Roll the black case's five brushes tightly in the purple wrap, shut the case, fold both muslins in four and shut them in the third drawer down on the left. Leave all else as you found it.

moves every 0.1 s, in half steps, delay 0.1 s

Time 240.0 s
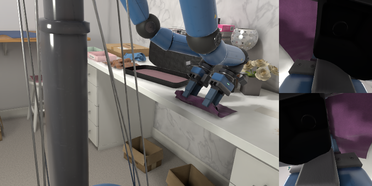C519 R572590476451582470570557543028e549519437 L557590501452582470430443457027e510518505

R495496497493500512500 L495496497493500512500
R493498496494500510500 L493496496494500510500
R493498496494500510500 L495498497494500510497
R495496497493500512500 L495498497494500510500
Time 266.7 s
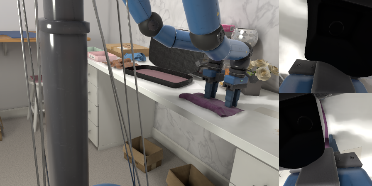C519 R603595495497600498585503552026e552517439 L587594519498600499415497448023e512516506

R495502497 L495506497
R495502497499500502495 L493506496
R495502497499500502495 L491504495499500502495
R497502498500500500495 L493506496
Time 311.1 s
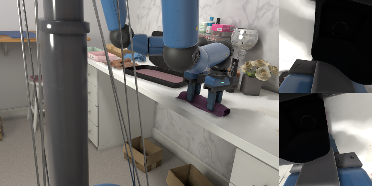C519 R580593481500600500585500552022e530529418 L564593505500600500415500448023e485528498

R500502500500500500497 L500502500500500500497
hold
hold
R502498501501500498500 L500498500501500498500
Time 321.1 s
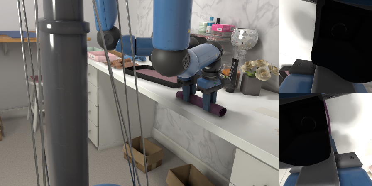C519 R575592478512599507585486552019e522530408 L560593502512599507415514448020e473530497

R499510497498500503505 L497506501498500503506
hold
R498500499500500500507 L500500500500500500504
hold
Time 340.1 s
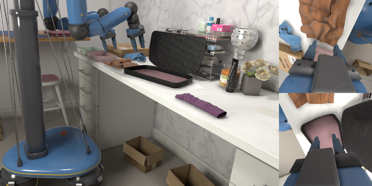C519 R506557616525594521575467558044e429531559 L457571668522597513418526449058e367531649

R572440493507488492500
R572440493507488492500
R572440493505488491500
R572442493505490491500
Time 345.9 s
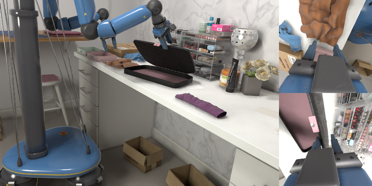C519 R541548584540580545553440560036e444529557 L457571668522597513418526449058e367531649

R484520483505500496500
R484520483505500496500
R484520483505500496500
R486522484505500496500
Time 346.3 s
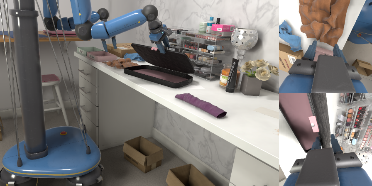C519 R538552580543577548551436558036e437530557 L457571668522597513418526449058e367531649

R488524486505500496500
R489524487504500498500
R487524487504500498500
R488524486503500495500
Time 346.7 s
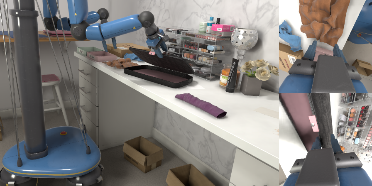C519 R535558577544574550549433555036e432531557 L457571668522597513418526449058e367531649

R488524488503500495500
R490524489505502496500
R492522490
R492522490504500498500
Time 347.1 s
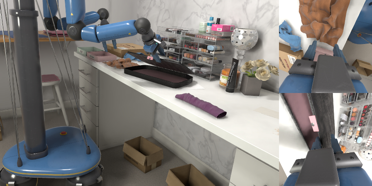C519 R532563574547571552547429553036e427531557 L457571668522597513418526449058e367531649

R492522493
R492522493502500497500
R494524491503500495500
R494528491504500498500
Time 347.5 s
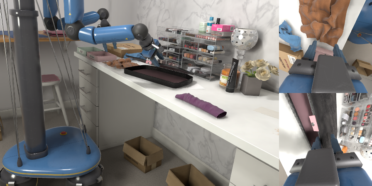C519 R531568573549569554546427551036e425531558 L457571668522597513418526449058e367531649

R492530493504500498500
R492532493502500497500
R494530494502500497500
R498518496
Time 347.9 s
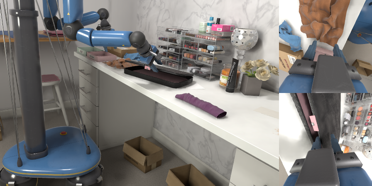C519 R529575571550566556544425549036e423531558 L457571668522597513418526449058e367531649

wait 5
R500498500
hold
R501498498
hold
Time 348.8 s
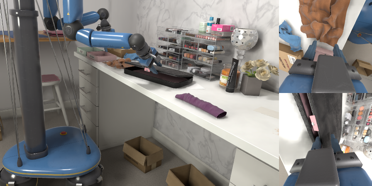C519 R529577571550566556544425549036e423531558 L457571668522597513418526449058e367531649

hold
R496506500502500501500
R494512499
R491508495
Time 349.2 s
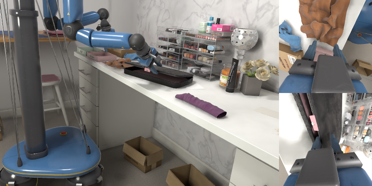C519 R529577570550566556544424549036e423531558 L457571668522597513418526449058e367531649

R491502492
R490500489
R490502489
R490502489
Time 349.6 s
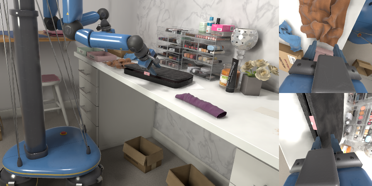C519 R527578569550565557544424549036e422530559 L457571668522597513418526449058e367531649

R492500490
R492500490
R492500490
R494500494
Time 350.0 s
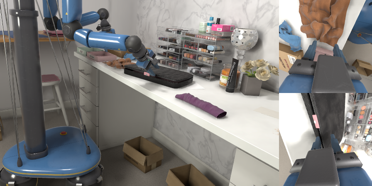C519 R525579566550565557544424549036e421530559 L457571668522597513418526449058e367531649

hold
hold
R494498506490500508474
R489494510481500516500
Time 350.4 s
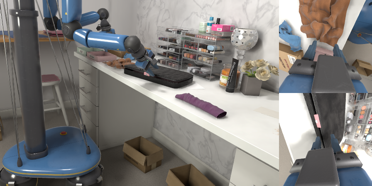C519 R524579566550565557544424549036e420530560 L457571668522597513418526449058e367531649

R488492512479500520500
R488492512479500520500
R488492512477500519500
R488494512477500519490
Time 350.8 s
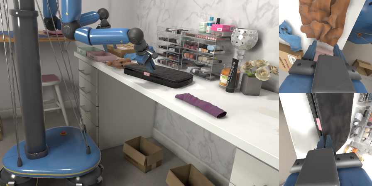C519 R522577568540580545553439559009e420530559 L457571668522597513418526449058e367531649

R491500515479500520500
R492508521479500520500
R492512525479500520500
R493510526479500520500
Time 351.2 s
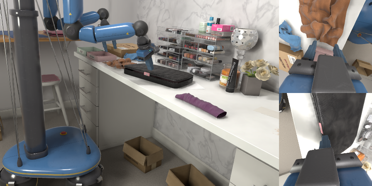C519 R520578572528591530561459568000e424531557 L457571668522597513418526449058e367531649

R493510526479500520500
R493510524480500518500
R496506514488500512500
hold
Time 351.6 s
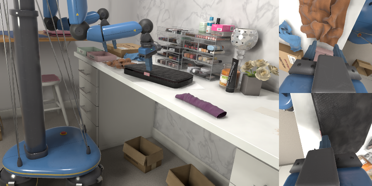C519 R518580577514598514566480573000e431531558 L457571668522597513418526449058e367531649

hold
hold
hold
hold
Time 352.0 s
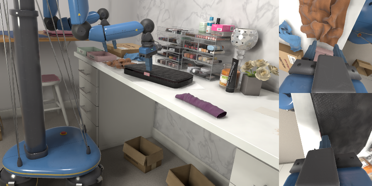C519 R518580578512598513566482573000e433530558 L457571668522597513418526449058e367531649

R500502500
hold
hold
hold
R500502500
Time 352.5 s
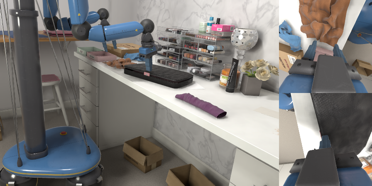C519 R518581578512598513566482573000e433530558 L457571668522597513418526449058e367531649

R500506500
R500508500
R500508500
R497508501
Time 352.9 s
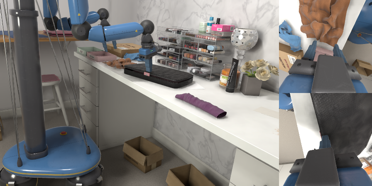C519 R518582578512598513566482573000e432530558 L457571668522597513418526449058e367531649

R497508501
R497510501499498502500
R500510500
R500510500
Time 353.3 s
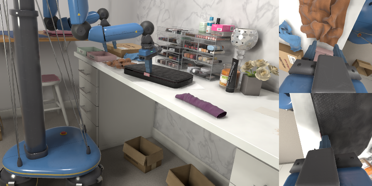C519 R518583578512598513565483574000e432530558 L457571668522597513418526449058e367530649

R500510500
R500512500
R500514500
R500514500
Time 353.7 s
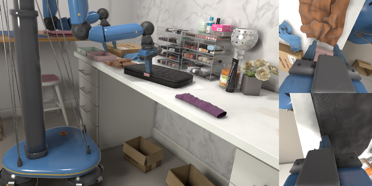C519 R518583578512598513565483574000e433530558 L457571668522597513418526449058e367531649

R500516500
hold
R499514502
R499514502
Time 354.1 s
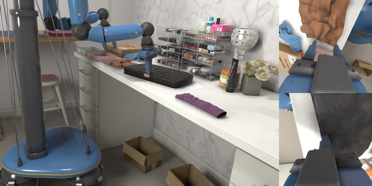C519 R518584578511599513565483574000e433530558 L457571668522597513418526449058e367531649

R500514500
R500514500
R500516500
R500518500
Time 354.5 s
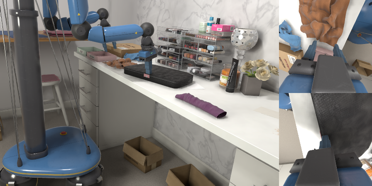C519 R518585578512598513565483574000e433530558 L457571668522597513418526449058e367530649

R500520500
R503502499
hold
R502504501
hold
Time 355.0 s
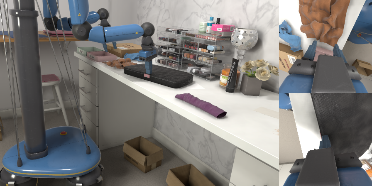C519 R518585578511599513565483574000e433531558 L457571668522597513418526449058e367531649

hold
hold
R497498501500500500510
R493474508
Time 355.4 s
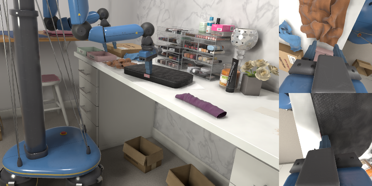C519 R518585578511599513565483574000e433530558 L457571668522597513418526449058e367531649

R486452519500502500524 L500500500500500500472
R469462540499502502500 L495502501499500502500
R451486557498502503500 L492506502498500503500
R443498563497504505500 L489508503497500505500
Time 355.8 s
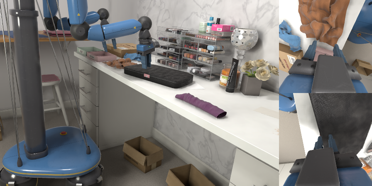C519 R513578584511599512566484573024e431531558 L456571668521597513418525449058e367531649

R444502562495504504500 L491506504497500505500
R445502563495504504500 L491506504497500505500
R445500563497504505500 L492508502497500505500
R443500563497504505500 L490508501497500505500
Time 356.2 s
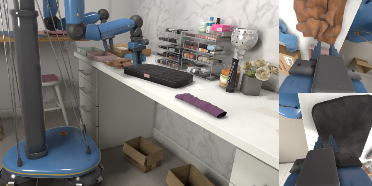C519 R501578598508599508569489571024e426531557 L454573669517598510417520448030e367531649

R443500563497504505500 L489506503497500505500
R444500565497504505500 L491506504497500505500
R444500565497504505500 L492506502497500505500
R444500565497502505500 L492506502497500505500
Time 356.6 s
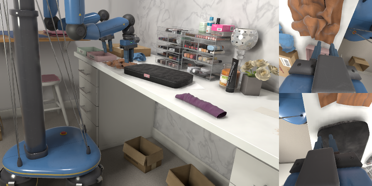C519 R488578612505600504572493569024e426531557 L452574669513599508416516448030e367531649

R447502561499502506500 L489510503497500505494
R458514554500502504500 L482522506496500507500
R471526548 L476536509495502509500
R475532545 L474542508494502510500
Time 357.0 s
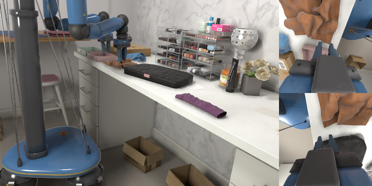C519 R477580625503600502573497568024e429531560 L449578670509600505415510448024e367531649

R478530540 L474538508494500510500
R487518525 L484522504
L495508501
hold
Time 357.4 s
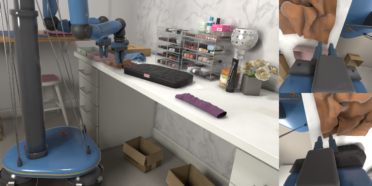C519 R474585632502600502573497568024e430530563 L445585672503600501415503448024e366531648

hold
R499510502500496500500 L500508500
R499520502500492500500 L500518500502500501500
R499522502500490500500 L497522501
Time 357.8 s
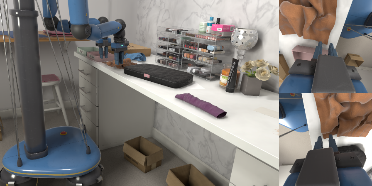C519 R474587632502600503571497570024e430530563 L445586672503600502415504448024e366531648

R497520501500490500500 L497522501
R497520501501492498500 L500522500
R497520501501492498500 L500520500
R499514502500494500500 L500514500
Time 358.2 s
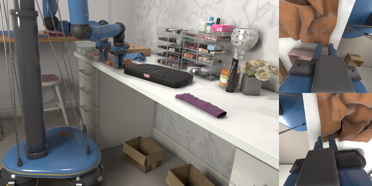C519 R473592633503600503566496575024e430530563 L445591672503600502415503448024e366531648

R502508501 L500508500
R502506501 L500506500
R500506500 L500506500
hold
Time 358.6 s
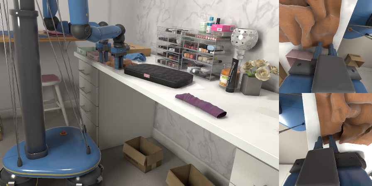C519 R473594633502600503565496576024e430530563 L445594672503600502415503448024e366531648

hold
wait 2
R500502500 L500502500
hold
R500502500
